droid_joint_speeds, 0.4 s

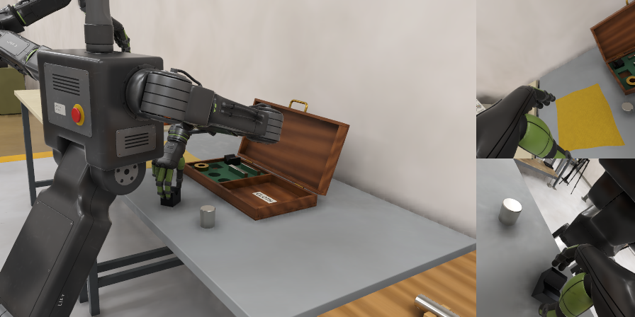R joints 72 8 -95 103 107 -96 -104, 234 -1 45, 0 0 -100, -93 -38 0, 66, tips 15 7 124, 24 87 125, 6 88 126, -10 40 66, -22 40 59. L joints 46 111 -5 118 111 -84 25, 310 398 404, 0 0 -100, -100 0 0, 96, tips 15 12 123, 21 -106 124, 4 -106 125, -13 -107 122, -28 -104 102. Torso joints 453. Base. Camera -559 -951 522, 72 63 -29, 67 -74 4

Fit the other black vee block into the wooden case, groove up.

[0.00, 0.00, 0.00, 0.00, 0.00, 0.00, 0.00, 0.43, 0.000, 0.016, 0.000, 0.000, -0.017, 0.000, 0.000, -0.018, 0.000, 0.000, 0.000, 0.000, 0.000, 0.000, 0.000, 0.00, 0.00, 0.00, 0.00, 0.00, 0.00, 0.00, 0.00, 0.000, 0.000, 0.000, 0.000, 0.000, 0.000, 0.000, 0.000, 0.000, 0.000, 0.000, 0.000, 0.000, 0.000, 0.000, 0.000, 0.000, 0.000, 0.000]
